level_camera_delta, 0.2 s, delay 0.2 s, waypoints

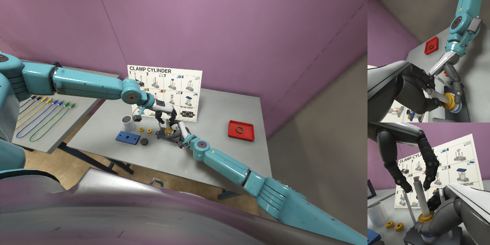R -80 557 353, -83 50 23, 15 -19 97, 34, tips 16 22 125, 21 69 125, 4 75 126. L -83 483 356, -1 100 0, -96 -1 -29, 23, tips 15 -27 124, 24 -65 125, 7 -66 125. Base. Head 14 54. Camera 634, 0 81 58, 100 0 0

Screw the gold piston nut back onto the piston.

R500500499499500500485t500505499i500500500m501494498 L501501501500564500501t499501500i500500500m500500500 B499500500
